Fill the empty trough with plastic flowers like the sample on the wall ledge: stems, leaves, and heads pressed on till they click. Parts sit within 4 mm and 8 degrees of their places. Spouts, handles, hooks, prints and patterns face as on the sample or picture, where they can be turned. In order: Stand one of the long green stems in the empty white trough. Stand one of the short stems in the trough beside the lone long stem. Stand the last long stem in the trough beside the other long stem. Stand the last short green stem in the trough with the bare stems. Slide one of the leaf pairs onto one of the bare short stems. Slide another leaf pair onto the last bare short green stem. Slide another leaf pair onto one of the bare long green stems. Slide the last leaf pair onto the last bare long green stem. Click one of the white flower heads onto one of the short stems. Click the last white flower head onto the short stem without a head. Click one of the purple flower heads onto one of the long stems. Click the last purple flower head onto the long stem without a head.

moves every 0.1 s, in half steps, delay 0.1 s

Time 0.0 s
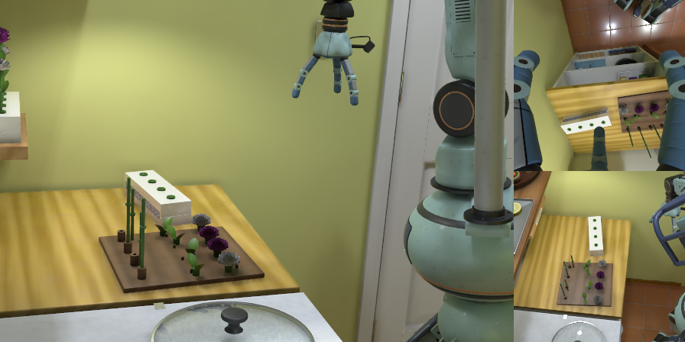C517 R548592703500600501465501406142t500418647i571541647m429541647e602491647

hold
B502498500
B506493500
B513486500
B519480500
B524474499
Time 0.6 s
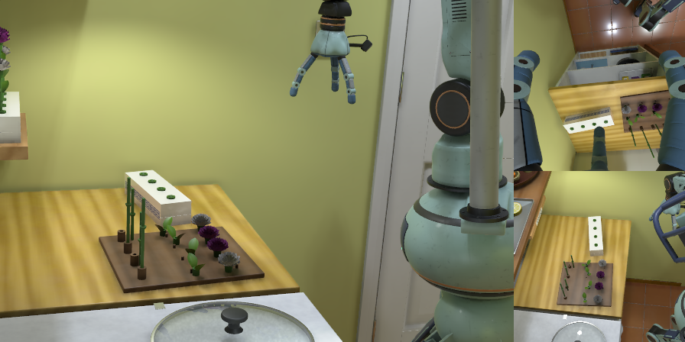C517 R546592708500600501465501406142t500418647i571541647m429541647e600491651

B528471499
B530468500
B531467500
B531467499
B530468499
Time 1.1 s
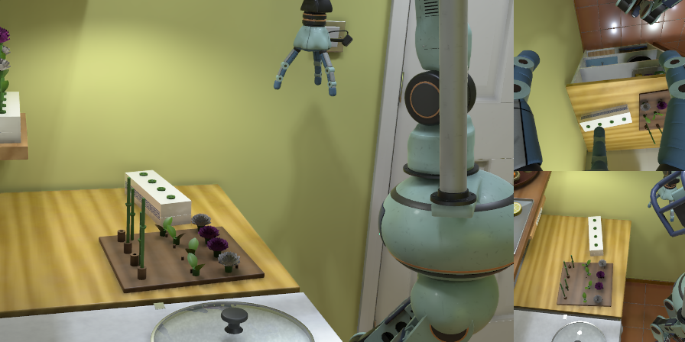C517 R537592730500600501464501407142t500418647i571541647m429541647e591491671

B526472500
B521477500
B516483500
B511489500
B505495500
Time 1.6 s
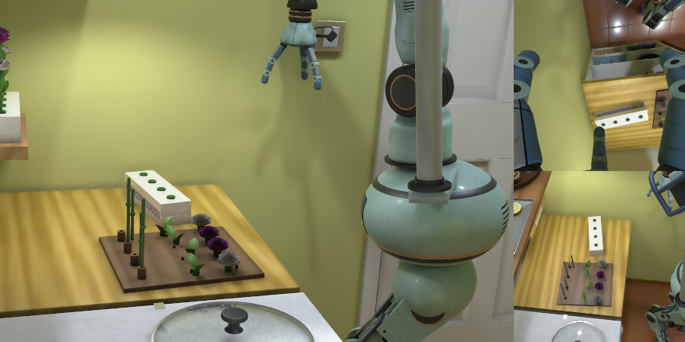C517 R530593747500600500464500407142t500418647i571541647m429541647e584491689

hold
hold
hold
hold
hold
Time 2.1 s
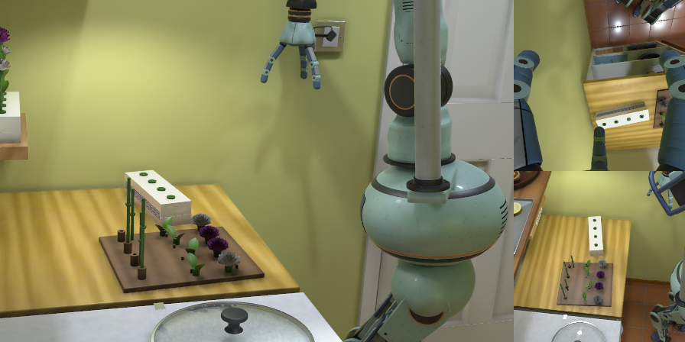C517 R530592747500600501464501407142t500418647i571541647m429541647e583491691

hold
hold
hold
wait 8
R491502489t500511500i491495500m509495500
R481506474t500512500i490494500m510494500
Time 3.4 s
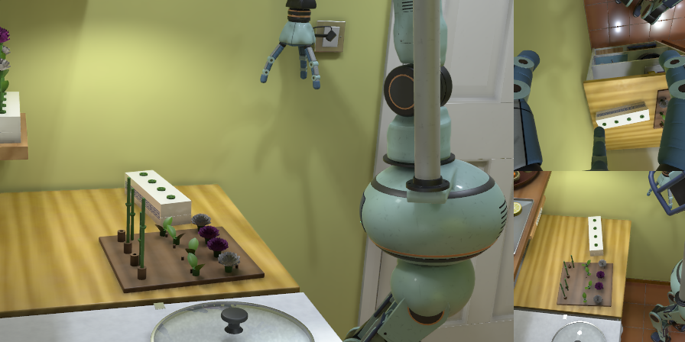C517 R529592747500600501464500407142t500419647i570541647m430541647e583491691

R467510454t500510499i491495499m509495499
R456512440t500507499i491495499m509495499
R447514427t500506500i490494500m510495500
R442516418t500506500i489494500m511494500
R439518417t500506500i489494500m511494500
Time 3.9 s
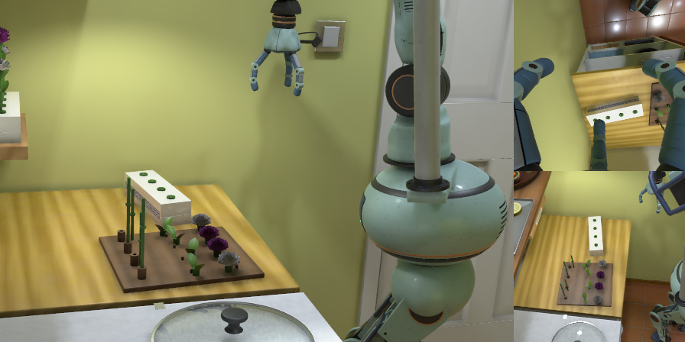C517 R518596732500600501464501407109t500435647i553531647m447531647e582491691

R438518416t500507500i490494500m510494500
R437518414t500508500i490494499m510494499
R437518414t500508500i490494495m510494495
R438518416t500509500i490494492m510494492
R438518416t500509500i488493488m512493488
